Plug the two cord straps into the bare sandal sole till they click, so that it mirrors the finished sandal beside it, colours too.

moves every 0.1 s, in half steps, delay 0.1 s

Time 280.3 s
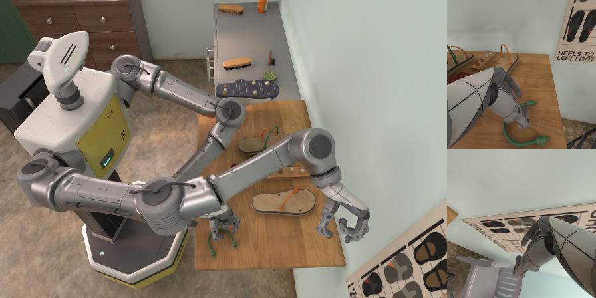C555 R564675309484577438597500476013t516530622i518571623m507547580r489544571e464656321 L501753340526585454413500450013t516470622i518429624m507453581r490456571e502701428

hold
hold
hold
hold
R494498505 L496496502
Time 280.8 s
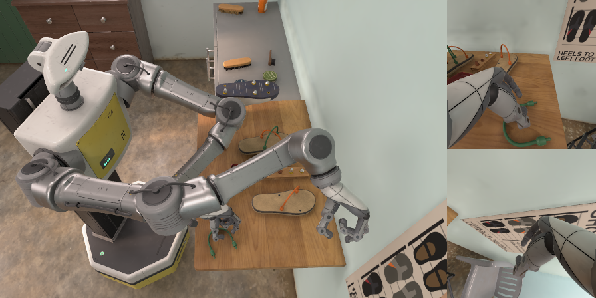C555 R564675309484577438597500476013t516530622i518571623m507547580r489544571e464656321 L501753340526585454413500450013t516470622i518429624m507453581r490456571e502701428

hold
hold
R496500502
hold
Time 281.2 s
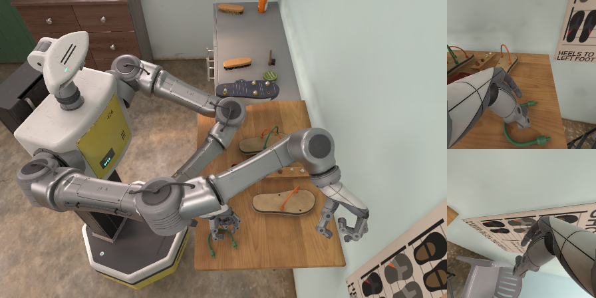C555 R564675309484577438597500476013t516530622i518571623m507547580r489544571e464656321 L501753340526585454413500450013t516470622i518429624m507453581r490456571e502701428

hold
L510508495
L519522488498498500500
L525530484
